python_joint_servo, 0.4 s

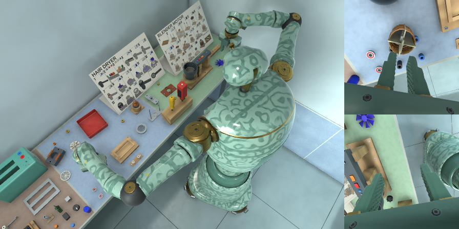R joints 117 65 -95 124 -117 117 -79, 399 -283 1046, 0 0 -100, -99 -14 0, 58. L joints 86 98 -89 90 120 -94 -4, 334 625 912, -1 -1 -100, -40 -92 1, 18. Torso joints 296. Base. Camera -185 541 2029, 41 -29 -86, -63 -78 -4
right.servo_j([2.046, 1.135, -1.661, 2.159, -2.038, 2.049, -1.371])
right.gripper.move(0.058)
left.servo_j([1.497, 1.712, -1.552, 1.564, 2.102, -1.638, -0.074])
left.gripper.move(0.018)
torso.move(0.296)
base.move(0.000, 0.000, 0.000)

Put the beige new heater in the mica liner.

right.servo_j([2.046, 1.134, -1.662, 2.159, -2.038, 2.050, -1.371])
left.servo_j([1.491, 1.710, -1.561, 1.556, 2.091, -1.616, -0.087])
